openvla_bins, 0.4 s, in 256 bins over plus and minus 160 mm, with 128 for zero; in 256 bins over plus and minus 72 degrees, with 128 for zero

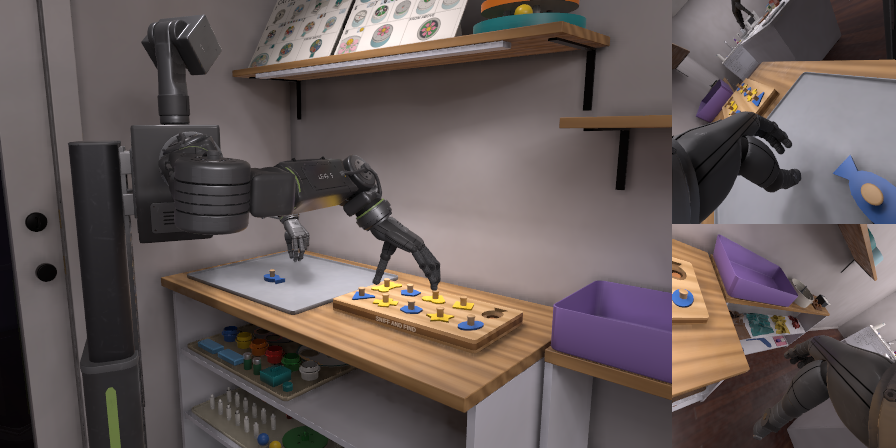R 121 99 922, 1 98 18, 98 3 -20, 81, tips 13 -10 103, 18 89 104, 3 90 105, -11 90 102, -24 88 86. L -131 103 1652, 1 98 18, -51 -15 85, 28, tips 12 -19 104, 20 -60 105, 5 -60 105, -8 -34 55, -18 -33 50. Base. Camera 480, -1 -98 -18

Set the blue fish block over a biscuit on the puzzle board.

128 128 128 128 128 128 255 128 128 128 128 128 128 128 128 128 128 128 128 128 128 128 90 145 145 128 144 131 90 128 128 128 128 128 128 128 128 128 128 128 128 128 128 128 128 128 128
